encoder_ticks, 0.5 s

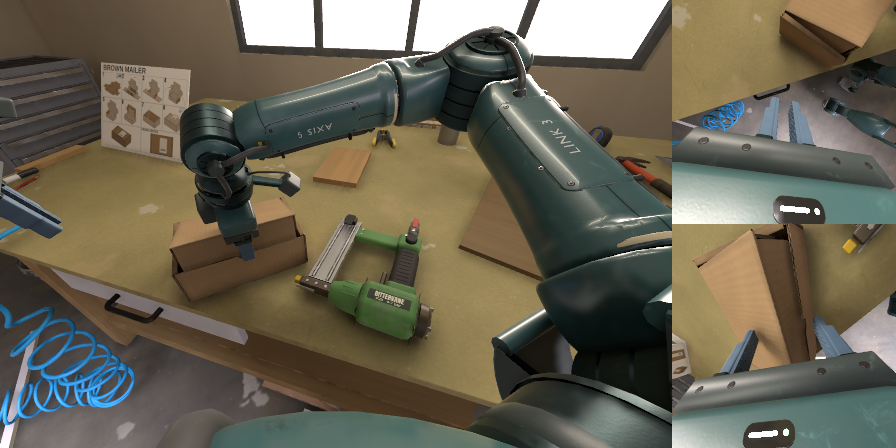R joints 110 21 -104 103 -94 76 -6, 483 -34 113, 36 0 -93, -93 2 -36, 78. L joints 99 45 -81 80 -76 91 -34, 544 217 179, 10 -29 -95, -95 -30 -1, 15. Torso joints 282. Base. Head -26 40. Camera 106 -37 420, 69 -33 -64, -43 -90 0
3300,2284,867,3220,977,2916,1979,78,3169,2556,1126,2964,1178,3086,1657,15,282,0,0,2048,1755,2504

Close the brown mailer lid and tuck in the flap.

3254,2265,897,3105,1128,2974,1860,78,3169,2557,1127,2963,1178,3086,1657,15,282,0,0,2048,1756,2505
